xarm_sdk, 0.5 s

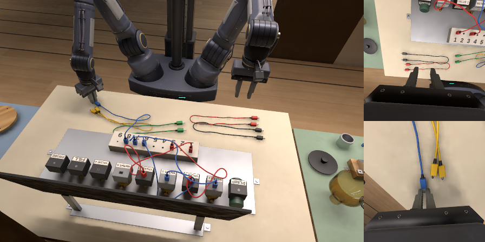R 307 -344 18, -5 -9 -99, 88 -48 0, 7. L 412 300 252, 0 0 -100, 0 -100 0, 31. Base. Camera 1043 158 797, -65 -7 -75, -14 99 3
right.set_servo_cartesian([306.7, -344.0, 17.7, -179.8, 5.8, 61.1])
right.set_gripper_position(55)
left.set_servo_cartesian([412.1, 299.6, 252.4, -180.0, -0.1, -0.2])
left.set_gripper_position(238)
base.move(0.0, 0.0, 0.0)

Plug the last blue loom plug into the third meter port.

right.set_servo_cartesian([306.1, -343.7, 30.5, -179.8, 5.8, 61.1])
right.set_gripper_position(0)
left.set_servo_cartesian([412.0, 299.7, 252.4, -180.0, -0.1, -0.2])
base.move(0.0, 0.1, 0.0)
